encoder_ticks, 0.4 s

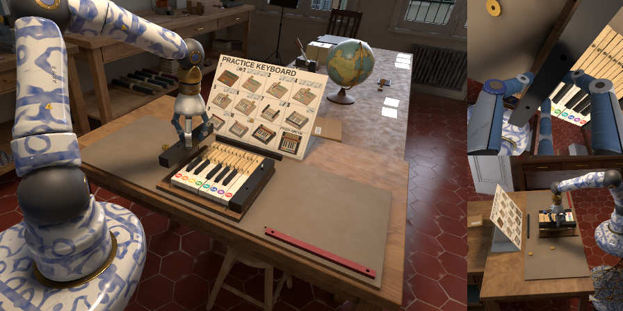R joints -52 35 -69 107 37 66 59, 481 6 119, -2 2 -100, 0 -100 -2, 45, tips 0 -25 148, 28 17 146, -28 18 147. Torso joints 494. Base. Camera -170 -461 585, 75 37 -55, 47 -88 5
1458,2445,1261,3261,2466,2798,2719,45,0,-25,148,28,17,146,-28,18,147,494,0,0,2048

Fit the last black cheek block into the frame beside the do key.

1489,2459,1281,3244,2474,2821,2711,30,0,-3,138,21,2,142,-21,2,142,494,0,0,2048
